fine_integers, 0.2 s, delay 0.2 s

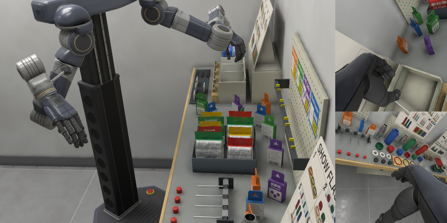R 291 -445 1108, 0 -1 -100, 100 0 0, 96, tips 15 -12 123, 21 106 124, 4 106 125, -13 107 122, -28 104 102. L 265 539 1019, -2 0 -100, -99 10 2, 31, tips 15 -24 124, 21 -70 125, 4 -70 125, -12 -70 121, -28 -72 109. Base. Camera 1200 -979 1708, -60 64 -48, 76 64 -9
29088,-44483,110844,22165,22177,-91,9600,1496,-1206,12305,2111,10566,12423,396,10633,12532,-1254,10669,12162,-2815,10436,10222,26481,53893,101880,20968,-23240,-237,3062,1506,-2439,12425,2060,-6989,12534,393,-7012,12515,-1233,-7046,12144,-2769,-7211,10917,0,0,0

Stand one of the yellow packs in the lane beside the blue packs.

29087,-44512,110835,22168,22177,-92,9600,1492,-1200,12307,2113,10562,12425,393,10631,12533,-1256,10666,12164,-2816,10434,10224,33033,45942,101680,18552,-25156,-368,2918,1508,-2418,12427,2060,-6889,12534,393,-6912,12515,-1234,-6962,12145,-2764,-7211,10917,11,-5,-1
